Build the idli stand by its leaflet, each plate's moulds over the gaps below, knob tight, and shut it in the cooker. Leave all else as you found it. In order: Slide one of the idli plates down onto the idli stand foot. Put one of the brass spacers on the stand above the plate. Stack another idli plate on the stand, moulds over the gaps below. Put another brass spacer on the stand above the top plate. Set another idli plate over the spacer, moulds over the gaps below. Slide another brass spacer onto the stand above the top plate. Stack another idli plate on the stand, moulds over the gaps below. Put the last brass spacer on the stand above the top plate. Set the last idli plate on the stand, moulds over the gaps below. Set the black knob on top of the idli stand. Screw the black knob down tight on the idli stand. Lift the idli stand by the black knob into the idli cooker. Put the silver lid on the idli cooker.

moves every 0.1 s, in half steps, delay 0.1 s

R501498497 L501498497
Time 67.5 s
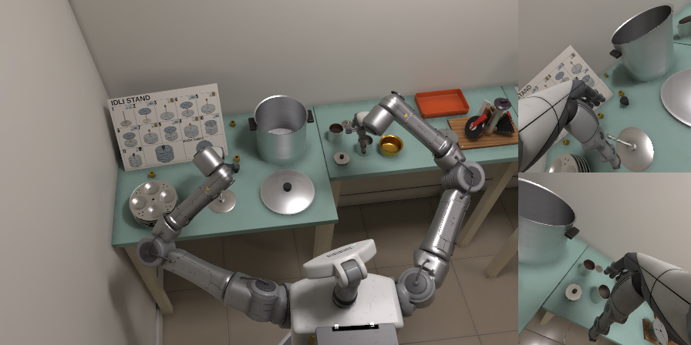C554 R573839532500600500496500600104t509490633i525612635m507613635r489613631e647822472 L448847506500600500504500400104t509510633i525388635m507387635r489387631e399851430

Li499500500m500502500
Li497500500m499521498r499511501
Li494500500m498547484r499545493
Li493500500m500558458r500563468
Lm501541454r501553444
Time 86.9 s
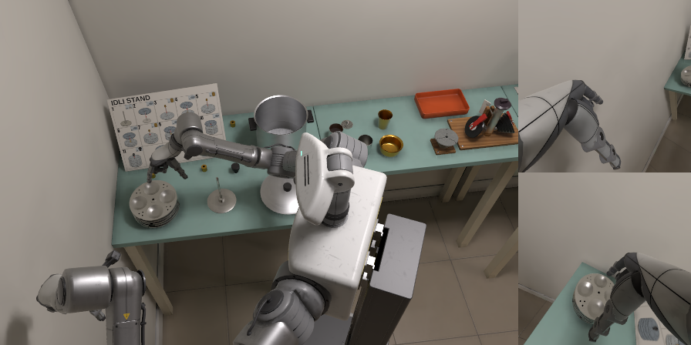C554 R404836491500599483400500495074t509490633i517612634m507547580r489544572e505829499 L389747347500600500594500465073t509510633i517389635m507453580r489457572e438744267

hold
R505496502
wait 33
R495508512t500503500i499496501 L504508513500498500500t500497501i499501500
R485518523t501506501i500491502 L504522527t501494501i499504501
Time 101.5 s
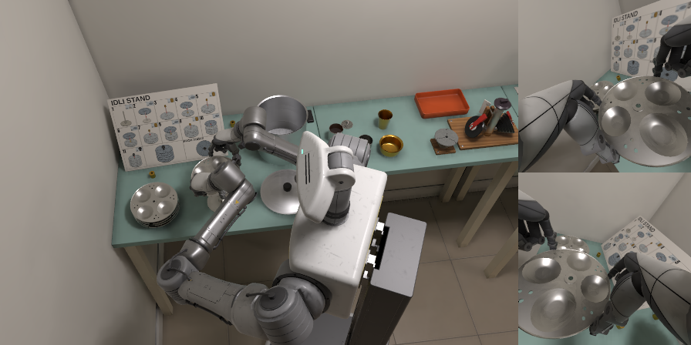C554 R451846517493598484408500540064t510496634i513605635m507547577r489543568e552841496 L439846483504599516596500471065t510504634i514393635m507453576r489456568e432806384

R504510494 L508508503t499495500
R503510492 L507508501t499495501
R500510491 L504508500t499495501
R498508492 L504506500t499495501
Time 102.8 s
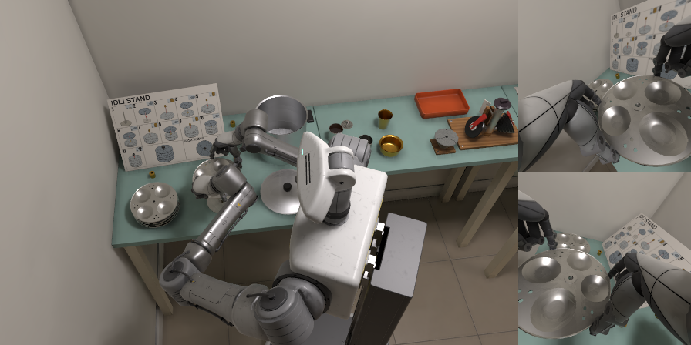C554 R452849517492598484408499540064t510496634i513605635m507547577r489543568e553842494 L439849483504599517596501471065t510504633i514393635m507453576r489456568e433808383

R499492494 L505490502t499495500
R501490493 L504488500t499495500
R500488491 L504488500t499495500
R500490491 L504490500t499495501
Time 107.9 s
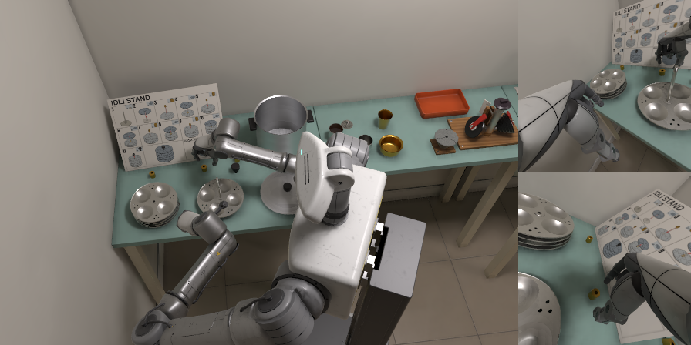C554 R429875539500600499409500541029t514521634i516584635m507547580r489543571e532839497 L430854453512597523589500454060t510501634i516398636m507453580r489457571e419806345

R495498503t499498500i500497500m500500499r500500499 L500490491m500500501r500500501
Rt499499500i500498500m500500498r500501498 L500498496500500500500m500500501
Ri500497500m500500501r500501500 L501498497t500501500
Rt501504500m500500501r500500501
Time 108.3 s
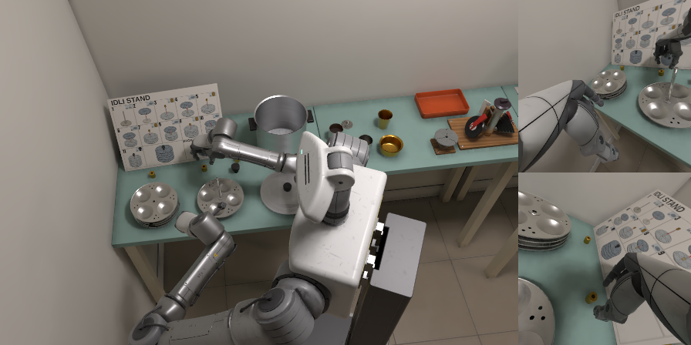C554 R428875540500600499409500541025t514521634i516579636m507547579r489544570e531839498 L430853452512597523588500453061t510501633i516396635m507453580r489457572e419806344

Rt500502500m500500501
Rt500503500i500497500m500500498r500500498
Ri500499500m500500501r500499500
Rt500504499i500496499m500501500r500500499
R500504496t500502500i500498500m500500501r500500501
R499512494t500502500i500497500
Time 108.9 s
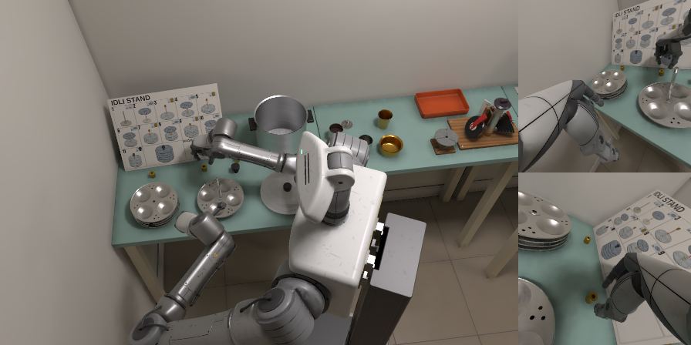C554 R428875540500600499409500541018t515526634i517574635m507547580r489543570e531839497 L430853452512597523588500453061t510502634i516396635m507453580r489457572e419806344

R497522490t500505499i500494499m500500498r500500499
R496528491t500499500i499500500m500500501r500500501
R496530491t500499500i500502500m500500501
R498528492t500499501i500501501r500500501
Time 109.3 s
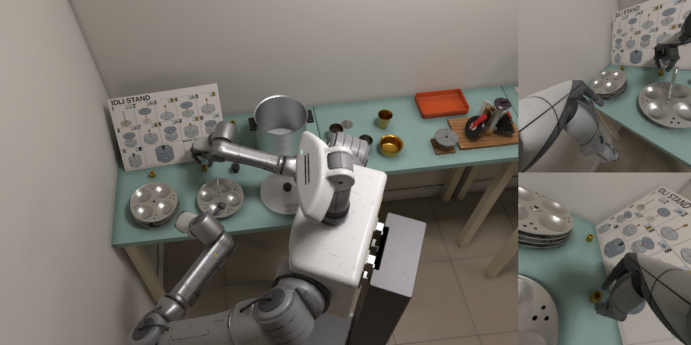C554 R427880539500600499409500541015t515528634i516572635m507547579r489543571e530840495 L430853452512597523588500453061t510502634i516396635m507453580r489457572e419806344

R499518494t500503500i500496500
R500510496t501504500
Rt501505500i500494500
R501500497i500495500
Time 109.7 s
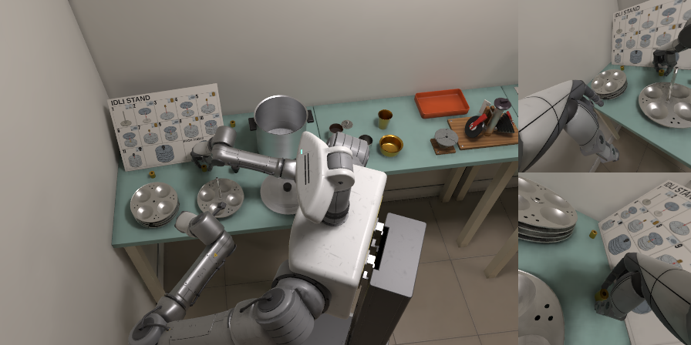C554 R426884538500600499409500541012t515530634i516570635m507547580r489543571e530841494 L430853452512597523588500453061t510502634i516396635m507453580r489457572e419806344

Rt500503500i500495500
Rt500501500i500499500
Rt500503499i501495498m500500499r500500499
Rt500508498i501491497m500500497r500500497
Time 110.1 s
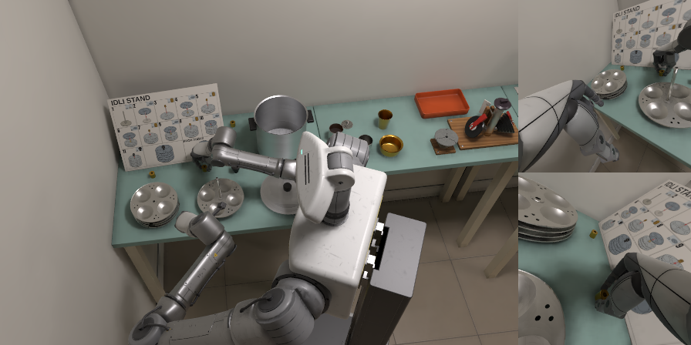C554 R426884538500600499409500541008t515532634i517567636m507547580r489543571e530841494 L430853452512597523588500453061t510502634i516396635m507453580r489457572e419806344

R501490497t500508498m500500496r500500497
R501482497t500508498r500500497
R501470497t501509498i501493498m500500497r500500497
R501464497t501509498m500500497r500500497
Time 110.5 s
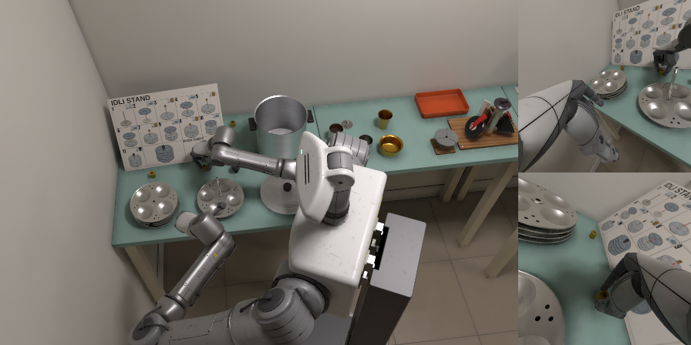C554 R426883538500600499409500541007t516532634i517565635m507547577r489543568e530840495 L430853452512597523588500453061t510502634i516396635m507453580r489457572e419806344

R501468497t501508498m500500497r500500497
R501476497t500508498m500500497r500501497
hold
R501492497t501508498m500500497r500501497
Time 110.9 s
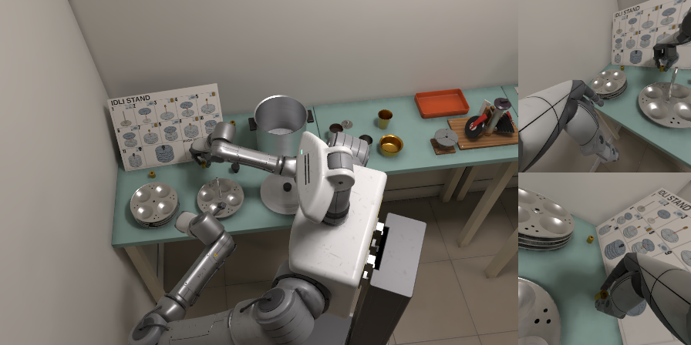C554 R426877538500600500409500541007t516533634i517565635m507547573r489544564e530840496 L430853452512597523588500453061t510502634i516396635m507453580r489457572e419806344

R501496497
Rt501508498m500500497r500501498
hold
Rt501508498m500501498r500502499
R503496496
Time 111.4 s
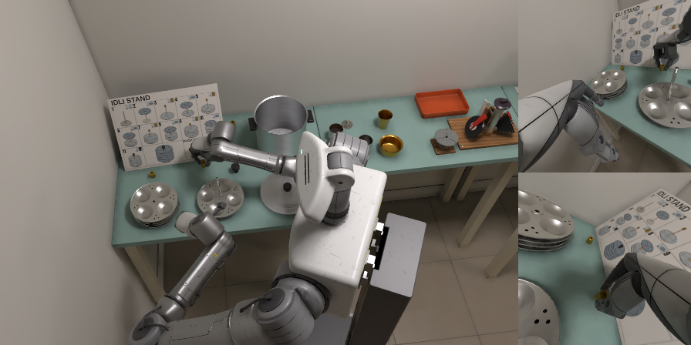C554 R426877538500600499409500541007t516533634i517565635m507547569r489546561e530840496 L430853452512597523588500453061t510502634i516396635m507453580r489457572e419806344

R505484488
R510468479
R519446462
R525430447
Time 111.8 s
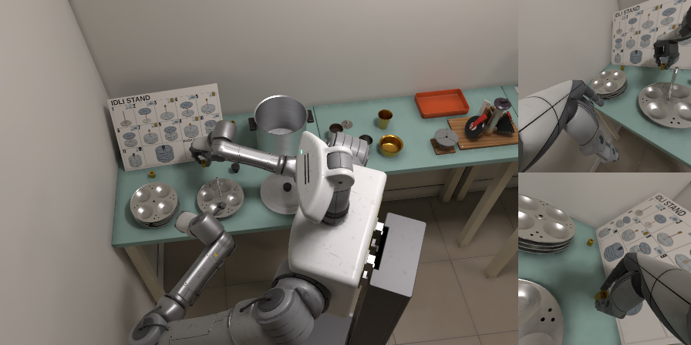C554 R428871534499600500409500541008t516533634i517565635m507548568r489547560e532840495 L430853452512597523588500453061t510502634i516396635m507453580r489457572e419806344

R532420433
R535418425
R536420420
R539426421
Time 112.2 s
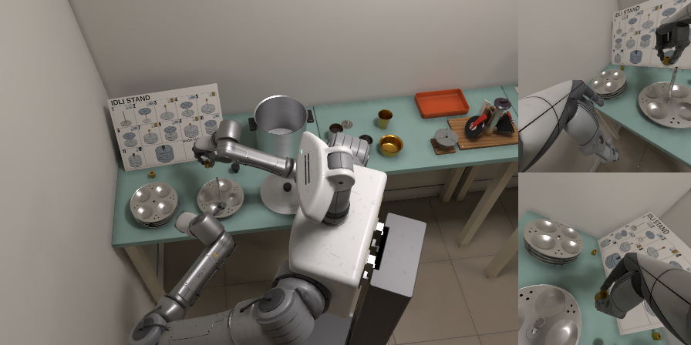C554 R434857522499600500409499541008t516533634i517565635m507548568r489547560e535842493 L430853452512597523588500453061t510502634i516396635m507453580r489457572e419806344

R539430421
R536436424
R532456433
R525476447
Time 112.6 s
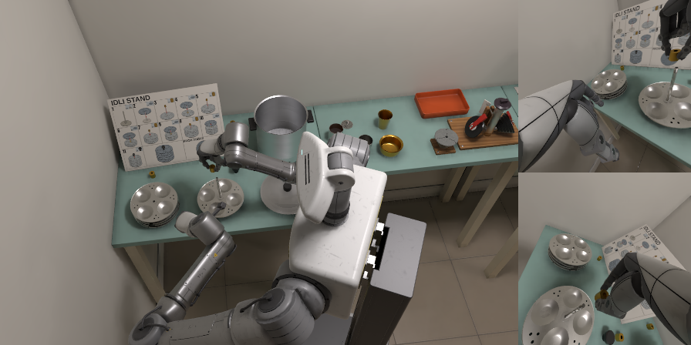C554 R442843506499600500409499541008t516533634i517565635m507548568r489547560e536844489 L430853452512597523588500453061t510502634i516396635m507453580r489457572e419806344

R517494463
R511500477
R505502488
hold
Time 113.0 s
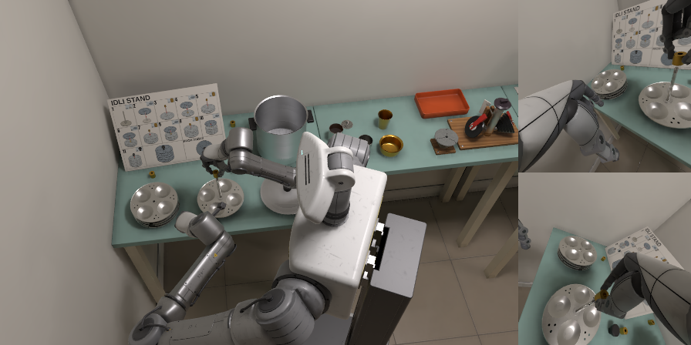C554 R444843501499600500409500541008t516533634i517565635m507548568r489547560e537845487 L430853452512597523588500453061t510502634i516396635m507453580r489457572e419806344

hold
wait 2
R503500496
R503504496
R502506495
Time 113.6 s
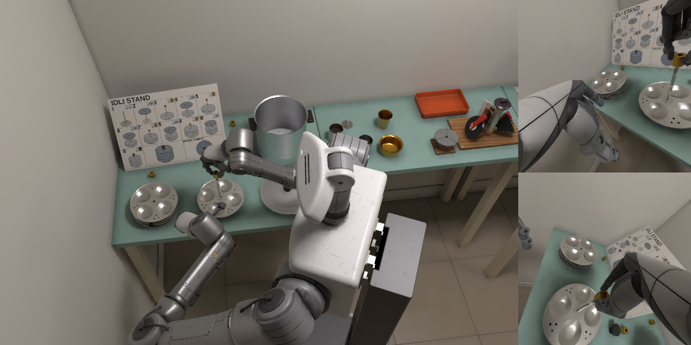C554 R444843500500600499409500541008t516533634i517565635m507548568r489547560e537845486 L430853452512597523588500453061t510502634i516396635m507453580r489457572e419806344

R503508496
R503508496502500499500
R503508496
R501506497
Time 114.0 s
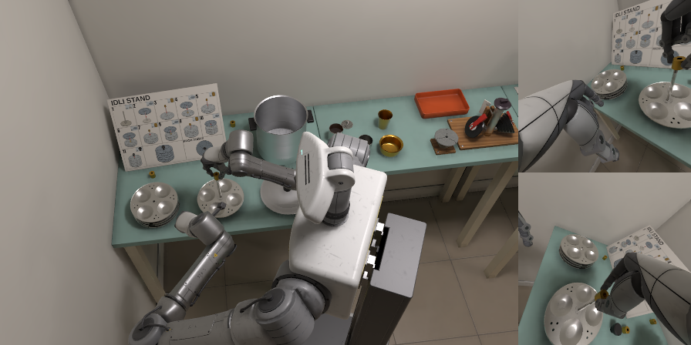C554 R444845500500600500409500541008t516533634i517565635m507548568r489547560e538846486 L430853452512597523588500453061t510502634i516396635m507453580r489457572e419806344

R502504499
R502504499
hold
hold
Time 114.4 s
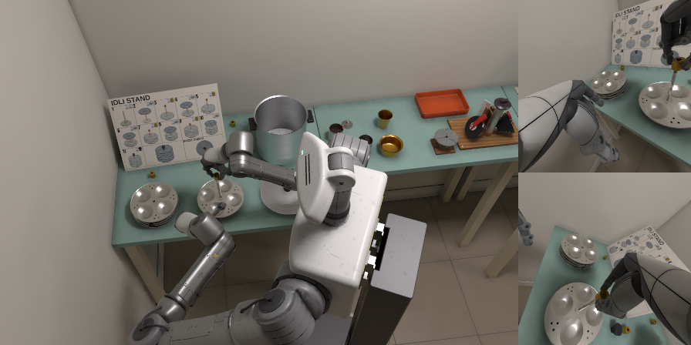C554 R444846500500600500409500541008t516533634i517565635m507548568r489547560e539846485 L430853452512597523588500453061t510502634i516396635m507453580r489457572e419806344

R502498499
R504492498
R503486496
R503484496
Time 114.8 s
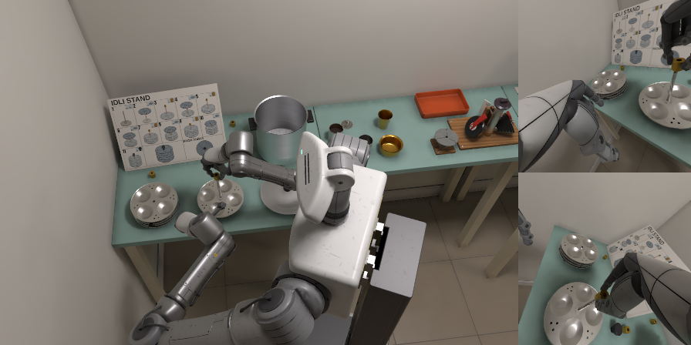C554 R445846500500600500409500541008t516533634i517565635m507548568r489547560e539846485 L430853452512597523588500453061t510502634i516396635m507453580r489457572e419806344

R501486497
R502490499
hold
hold
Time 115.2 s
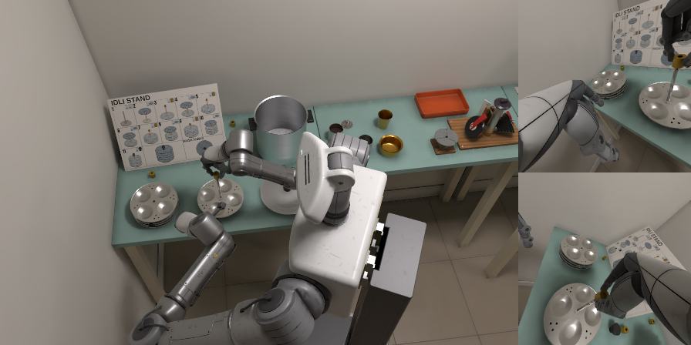C554 R445844500500600500409500541008t516533634i517565635m507548568r489547560e537845486 L430853452512597523588500453061t510502634i516396635m507453580r489457572e419806344

R501496497
hold
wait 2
R501500497
R501502497
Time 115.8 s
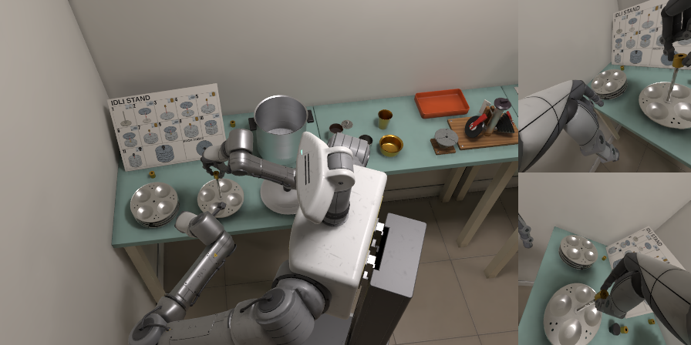C554 R444844500500600500409500541008t516533634i517565635m507548568r489547560e537845486 L430853452512597523588500453061t510502634i516396635m507453580r489457572e419806344

R501504497
R501506497
R501508497t502509498i501494499
R502508499
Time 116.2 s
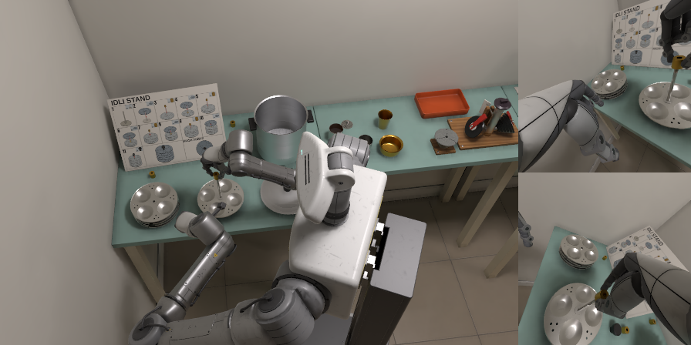C554 R444845500500600500409500541007t516533634i517565635m507548568r489547560e538846486 L430853452512597523588500453061t510502634i516396635m507453580r489457572e419806344

R502504499
R502502499t501507498i501492497
hold
hold
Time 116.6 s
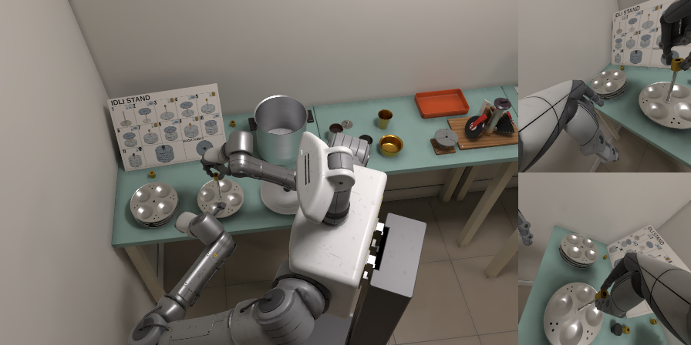C554 R444846500500600500409500541007t516534634i517566635m507548568r489547560e539846485 L430853452512597523588500453061t510502634i516396635m507453580r489457572e419806344

R503498496
hold
hold
hold
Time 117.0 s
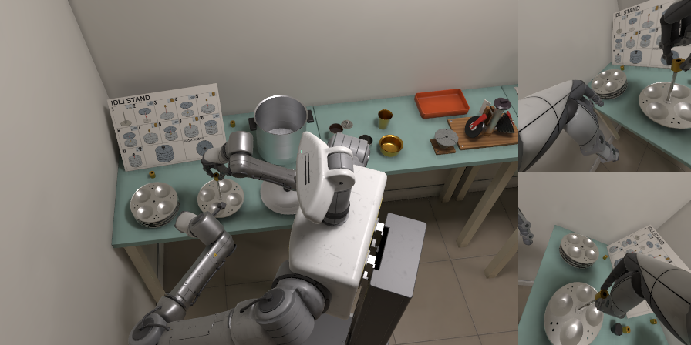C554 R444846500500600500409500541007t516534634i517566635m507548568r489547560e539846485 L430853452512597523588500453061t510502634i516396635m507453580r489457572e419806344

R501504497t501506499i501494499
R501510497498500501500t501505499i501495499m500500501r500499501
R502520499495500503500t501504499i501496499m500500502r500499502
R503524501487500506500t500503499i500496499m500499503r500499503
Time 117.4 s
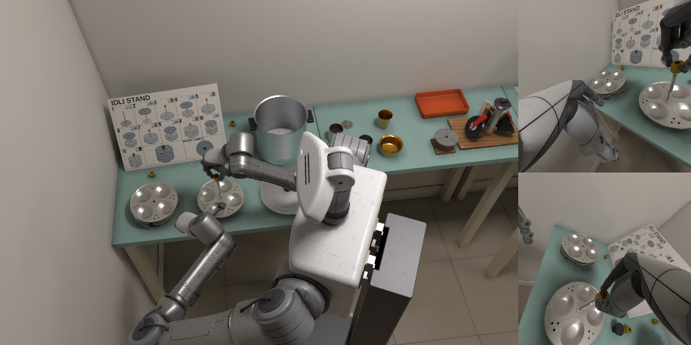C554 R444849500499600499409500541008t516533634i517566636m507548569r489546561e540846484 L430853452512597523588500453061t510502634i516396635m507453580r489457572e419806344

R504524503478500511500m500499503r500499503
R504522503471500514500t500502499m500500503r500499503
R504518505468500516500i500497499m499500503
R506518504465500515500r500499502
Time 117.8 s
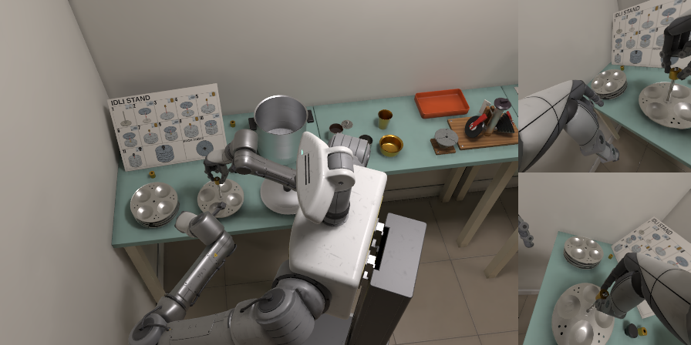C554 R444853500493598483409500541008t516533634i517566636m507547572r489545565e544847482 L430853452512597523588500453061t510502634i516396635m507453580r489457572e419806344

R504520505465500515500m500500502
R504524505468500516500
R504534503473500513500r500500501
R505548502480500510500m500500501
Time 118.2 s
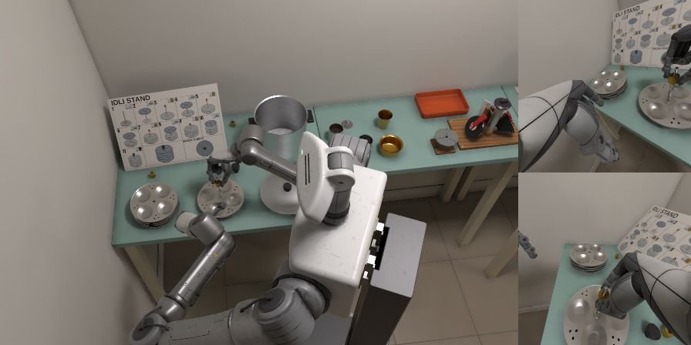C554 R445858501483590460408500540008t516533634i517566635m507547574r489544566e549848479 L430853452512597523588500453061t510502634i516396635m507453580r489457572e419806344

R502564499
R502570499
R503564496500500500500e504508476
R503546496t500501500i500498500
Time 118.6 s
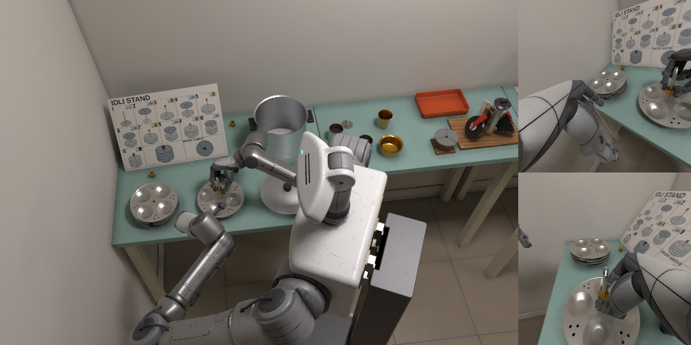C554 R445871501480587454408500540008t516533634i517566635m507547575r489544567e553849475 L430853452512597523588500453061t510502634i516396635m507453580r489457572e419806344

R501528497i500499500
R501512497t500499500i500500499
Ri500501500
R502498499t500501500i500499500
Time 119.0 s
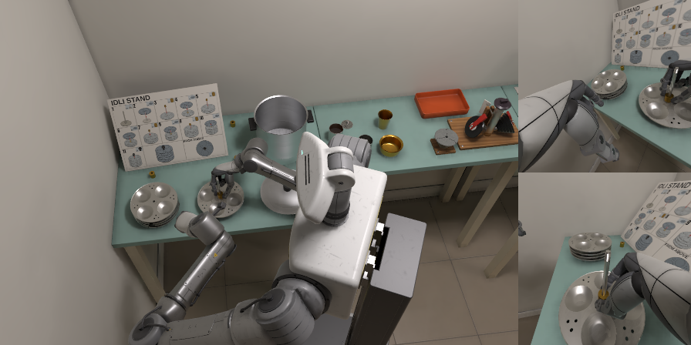C554 R445876501480587454408500540010t515531634i517567635m507547575r489544567e553850473 L430853452512597523588500453061t510502634i516396635m507453580r489457572e419806344

R504494505t500501500i500499500 L490502503500496500500
R505490511t500499500i500502500 L478506509500490500500
R509482522t499494500i499506500 L458510518498480501500
R507478532t500498500i500504500m500500501r500500501 L441514525496474502500e505500538
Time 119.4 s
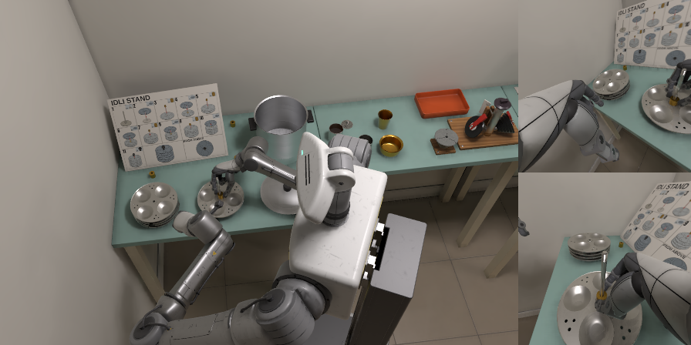C554 R446875503480587454408500540012t515530634i517569636m507547575r489544567e554850475 L425855454511597523591499459061t510502634i516396635m507453580r489457572e419807346

R490476538504496500500t500496500i500505500m500500502r500499502 L430516530496468502500e506498548
R468476540506490499500t499495500i500506500m500500502r500499503 L425518533496466502500e509500554
R440476541511486499500t499491500i500509500m499500502r500500503 L425518533496466502500e511502559
R420476541513484498500t498489500i499510500m499500502r500500502 L423516533496466502500e513498563
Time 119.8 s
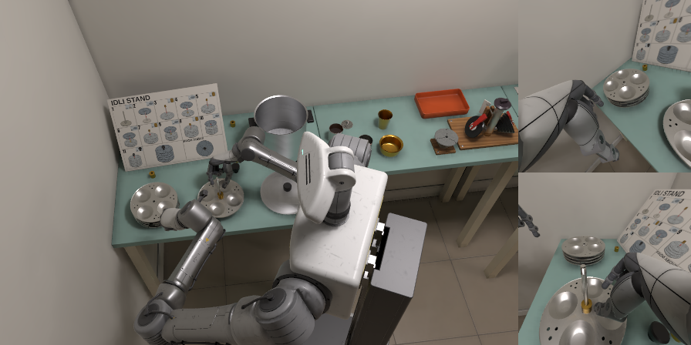C554 R442871510483588456407500536020t514525634i516575636m507547577r489543569e551848481 L412858460506597522598499478061t510502634i516396635m507453580r489457572e420807354

R409478542514482497500t498488500i500511500m500500502 L424518531495466503500e516496568
R408478541515480499500t498488500i500511500m500500502r500500501 L424518531495466504500e519494571
R410478535517480498500t498489500i500511500 L426516532497468504500e523492574
R409480523517480498500t498489500i500511500 L434514530497470504500e525490574
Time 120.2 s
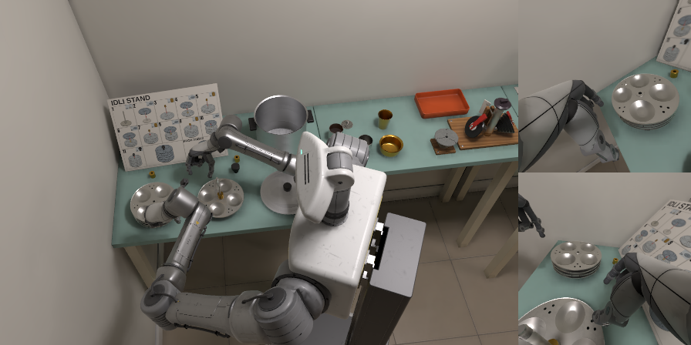C554 R421867521490593464402498521044t512509634i516591636m507547580r489544571e528839497 L394863468500598519600499504061t510502634i516396635m507453580r489457572e424805370

R405486507515482499500t498489500i500511500 L449510523497476504500e523488565
R401490489515482499500t499491500i500509500 L466506512499484503500
R399492476515482499500t499496500 L482500504501492502500
R400494469515482499500t500500499
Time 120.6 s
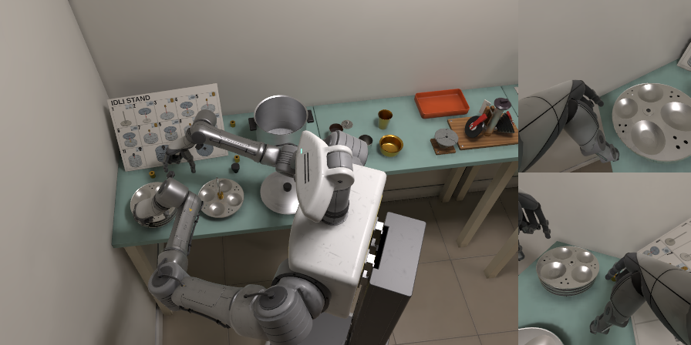C554 R401865521496596472400498507062t510497634i516603636m507547580r489544571e508830501 L386865472497598517599500517061t510502634i516396635m507453580r489457572e427804379

R405496469515482499500t500501500
R413496472515484499500
R434496479511488499500
R458496483507492501500
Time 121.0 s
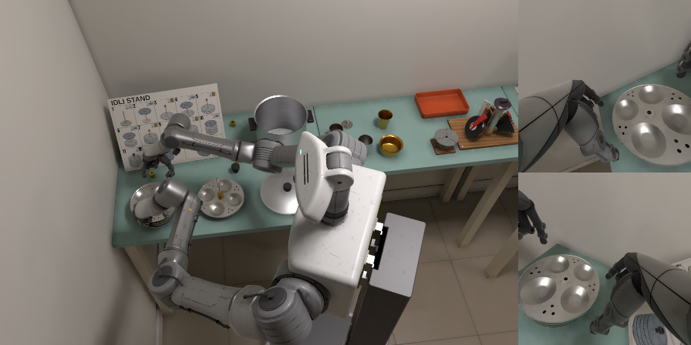C554 R383865517501598480400500496061t510498634i516604636m507547580r489544571e491820499 L386865472497598517599500517061t510502634i516396635m507453580r489457572e427804379

R479496490504496500500
R494498492503498501500
hold
hold
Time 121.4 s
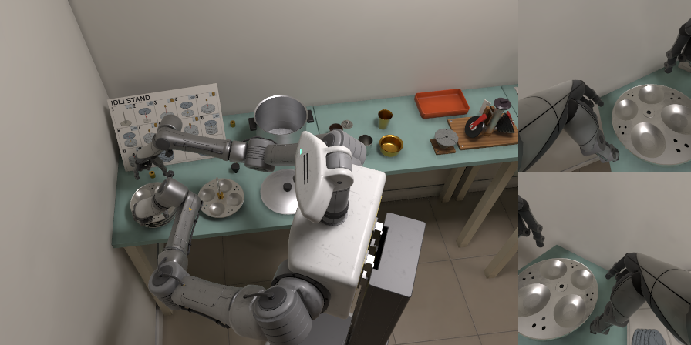C554 R381865516501598482400500494061t510498634i516604636m507547580r489544571e487817498 L386865472497598517599500517061t510502634i516396635m507453580r489457572e428804379

hold
R502504495 L501504497
R502512495 L500512500
R501524493 L501524502
R503534492 L501534502
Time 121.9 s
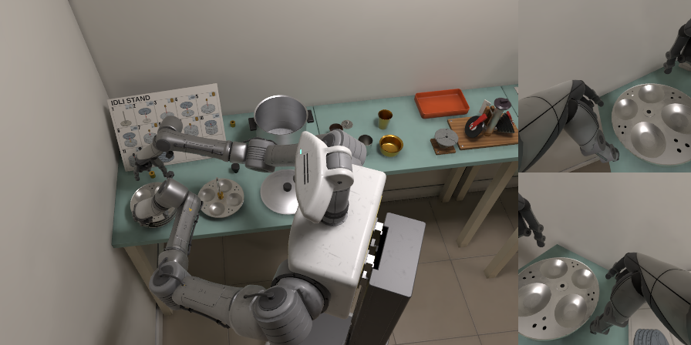C554 R380867515501598482400499494061t510498634i516604636m507547580r489544571e487818497 L385867472497598517599500517061t510502634i516396635m507453580r489457572e429805380

R503536492 L502536504
R505534491 L502534504
R503522487 L503524505
R504514485 L501514506
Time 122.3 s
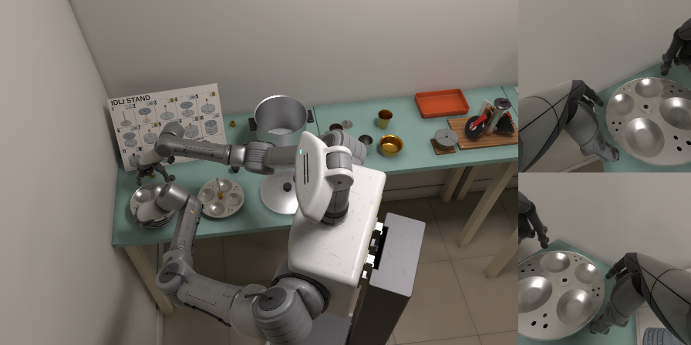C554 R381875514501598482400500494061t510498634i516604636m507547580r489544571e487820495 L385875473497598517599500517061t510502634i516396635m507453580r489457572e432807383

R503502483 L500504509
R503498483 L501498511
R504492485 L502492508
R503486487t500503500i501498500m500500498r500500498 L501486506
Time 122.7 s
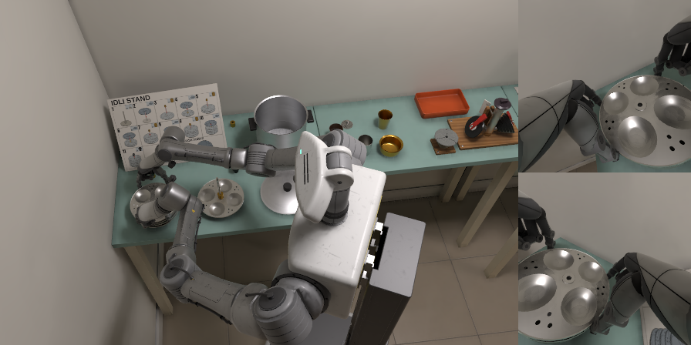C554 R381876512501598483400499494063t510497634i515605635m507547580r489544571e488821494 L385876475497598517599500517063t510503633i515395635m507453580r489457572e434807386

R503476487500500500500m500500497r500500497 L502474504i501502501
R501466488i502496501 L504462503t500497501i502502501
R502466490m500500498r500500498 L504462503i503504501e489480505
R503472492t500503501i502497501 L504470503500500500500t501495501
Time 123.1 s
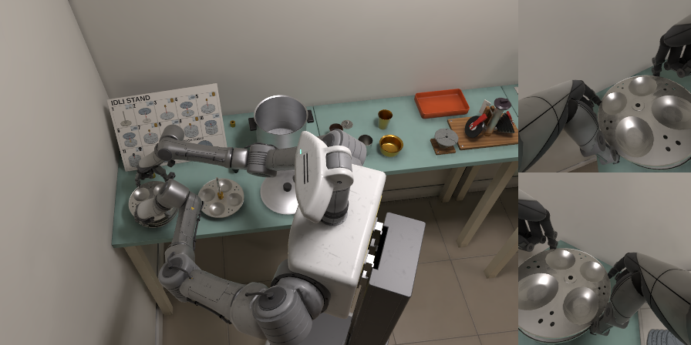C554 R381871512500599483400499494063t510497633i514606635m507547577r489544569e489821495 L385871476497598517599500517066t510505633i514393635m507453580r489457572e432805385

R503484492 L504480503t501494501i503505502m500500499r500500499
R503492492i502496501 L504490503i502504502m500500498r500500498
Lm500500497r500500497
R502496490 Li502505501m500500497
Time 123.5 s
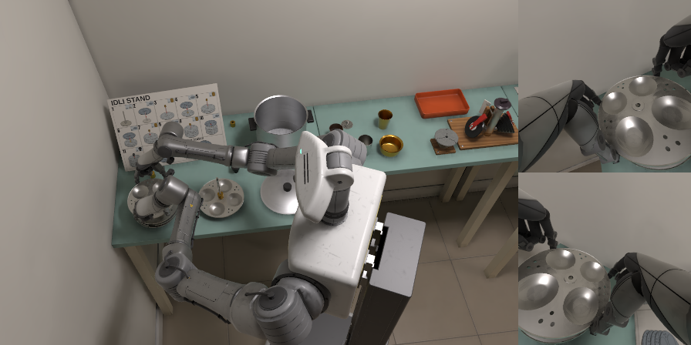C554 R381869512500599483400499494063t510497634i514606635m507547576r489544568e489821496 L385869476497599517598500517065t510504633i514393635m507453579r489457570e431804385

Rm500500499
hold
R503496492 L504494503
R512490492500502500500 L510488502501502502500m500500499r500499499
R523482493500504500500 L517480503501504502500
